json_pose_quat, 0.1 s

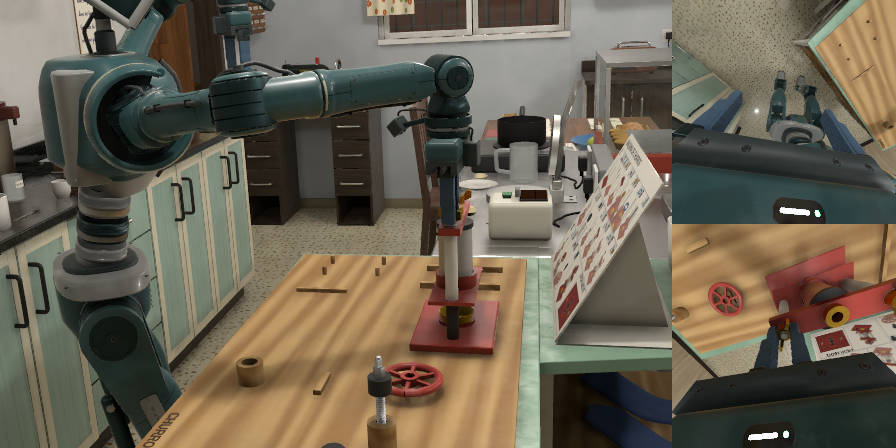R 453 -540 1108, 0 0 -100, 64 77 0, 17. L 316 157 1295, 0 0 -100, 0 -100 0, 110. Base. Camera -119 -1615 1442, 33 91 -27, 93 -35 -6
{"right": {"position": [0.453, -0.540, 1.108], "rotation": [0.001, 0.340, 0.940, -0.002], "gripper": 0.017}, "left": {"position": [0.316, 0.157, 1.295], "rotation": [0.001, 1.000, 0.001, 0.000], "gripper": 0.110}, "base": [0.000, 0.000, 0.000]}

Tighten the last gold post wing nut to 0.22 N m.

{"right": {"position": [0.453, -0.540, 1.109], "rotation": [0.001, 0.545, 0.838, -0.002], "gripper": 0.009}, "left": {"position": [0.316, 0.157, 1.294]}}
